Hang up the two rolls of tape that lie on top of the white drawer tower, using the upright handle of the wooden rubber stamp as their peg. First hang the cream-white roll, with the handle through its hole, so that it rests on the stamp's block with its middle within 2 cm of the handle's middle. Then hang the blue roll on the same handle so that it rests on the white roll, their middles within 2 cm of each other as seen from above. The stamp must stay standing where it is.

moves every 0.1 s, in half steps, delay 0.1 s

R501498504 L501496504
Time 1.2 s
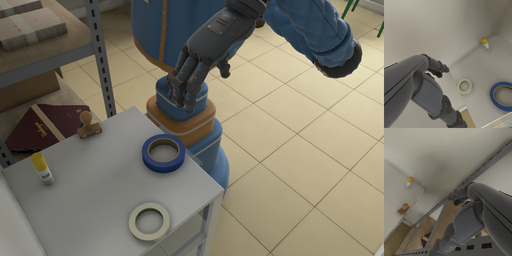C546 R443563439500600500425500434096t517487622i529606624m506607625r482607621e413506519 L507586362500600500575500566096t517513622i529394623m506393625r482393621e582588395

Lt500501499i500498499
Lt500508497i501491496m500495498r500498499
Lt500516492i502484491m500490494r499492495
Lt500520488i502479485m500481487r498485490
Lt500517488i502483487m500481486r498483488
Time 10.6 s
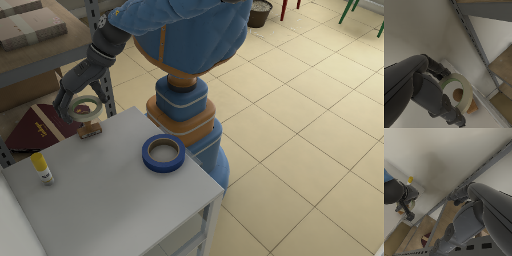C546 R443563439500600500425500434096t517487622i529606624m506607625r482607621e414506518 L437634397500600500584500554085t517505624i528404626m506403625r483405621e518544382

hold
hold
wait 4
L499514502
L499532502499500502500
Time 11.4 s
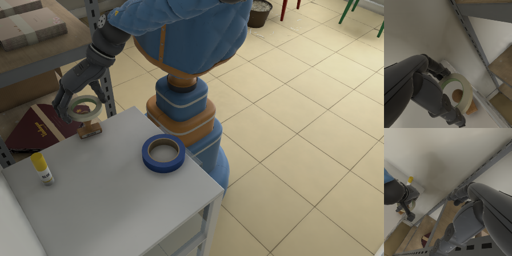C546 R443563439500600500425500434096t517487622i529606624m506607625r482607621e414506518 L436634397500600500585500553085t517505624i528404626m506403625r483405621e518544382

L499550502499500504500
L499558502
L501550504
L501536503497500501500e478514501
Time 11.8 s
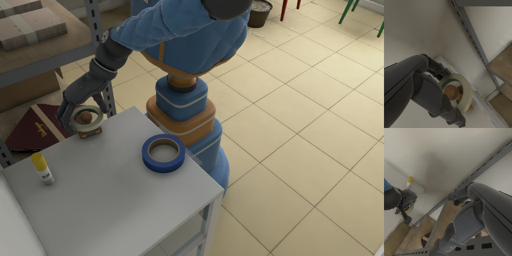C546 R443563439500600500425500434096t517487622i529606624m506607625r482607621e414506518 L436644397498600500585501553085t517505624i528404626m506403625r483405621e515552380

L501524503e477500505
L501514504e482500504
L501506504e489500500
Le496500501
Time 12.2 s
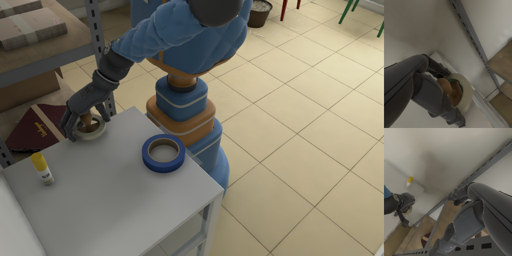C546 R442562439500600500425500434096t517487622i529606624m506607625r482607621e414505518 L436651397498600499585502553085t517505624i528404626m506403625r483405621e511554380

hold
L500496500
L500496500500500500500t501493501i500502500
Lt500498500i500501500
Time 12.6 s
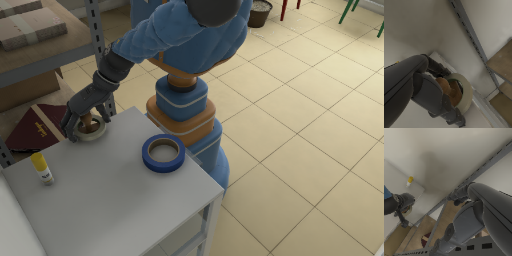C546 R442563439500600500425500434096t517487622i529606624m506607625r482607621e414505518 L436651397498600499585502553085t517505624i528404626m506403625r483405621e511554380

Lt500501500i500499500m500499500r500499500
Lt500501500i500498500m500498500r500498500
Lt500501500i500497499m500497500r500497500
Lt500501500i500497499m500497500r500497500
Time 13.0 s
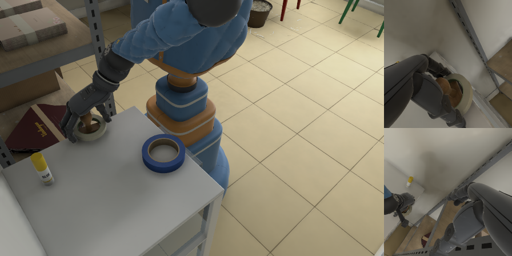C546 R443563439500600500425500434096t517487622i529606624m506607625r482607621e414505518 L436651397498600499585502553088t516507624i528403626m506403625r483404621e511554380

Lt500503499i501494498m500496500r500496500
Lt501502499i501493498
hold
Lm500496500r499494500
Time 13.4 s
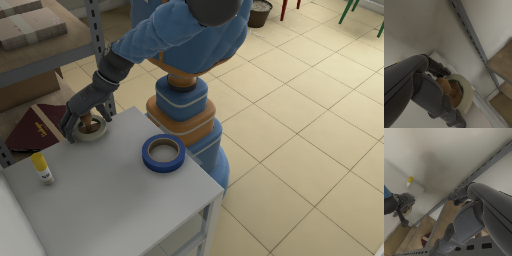C546 R443563439500600500425500434096t517487622i529606624m506607625r482607621e414505518 L436651397498600499585502553093t517509623i528402626m506399625r483400621e511554380

Lt500502500
Li500496499
hold
hold
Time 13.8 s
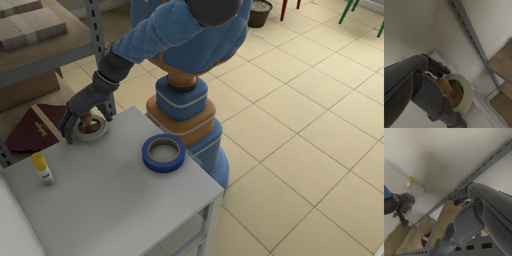C546 R443563439500600500425500434096t517487622i529606624m506607625r482607621e414505518 L436651397498600499585502553096t517511622i529398625m506395625r482394621e511554380

hold
Li500499500
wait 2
L501484504t500507496i501493496m500492496r499493497
L504468501t500513494i502486493m500487493r499491495
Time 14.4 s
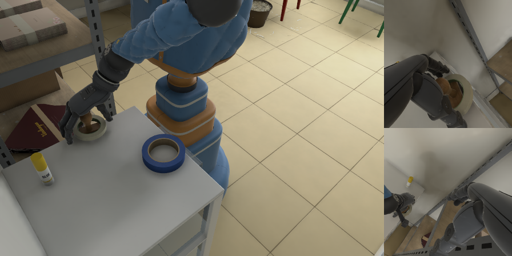C546 R443563439500600500425500434096t517487622i529606624m506607625r482607621e414505518 L436651397498600499585502553096t517512622i529396624m506395625r482394621e511554380

L525460494500502500500i501487493r499491495
L553460489i501489493r499494496
L579470479500504500500i501493495
L597482472501506498500i501494496
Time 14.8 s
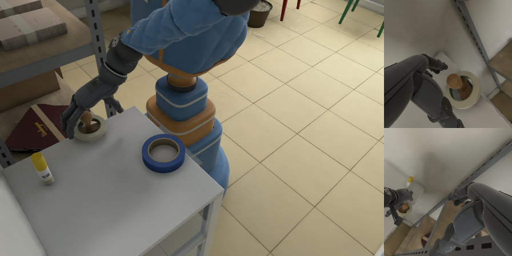C546 R442563439500600500425500434096t517487622i529606624m506607625r482607621e414505518 L444643395498600499585502552096t517524617i530385620m506382618r481383615e519548380

L603490472501508496500
L603494472499508497500
L603500472499506497500e621508523
L603504472501506498500e619516535
